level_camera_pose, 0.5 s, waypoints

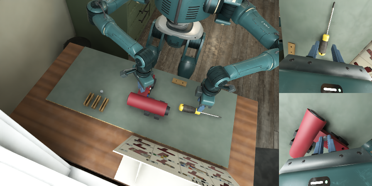R 35 763 505, -2 100 0, -48 -1 88, 14. L 296 750 414, 0 100 0, -23 0 -97, 42. Base. Camera 839, 3 85 53, 100 -3 0
R509691376498600500452499588014 L574687354500600500477500403042 B500500500

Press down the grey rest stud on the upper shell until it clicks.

R509689376499600500452500588029
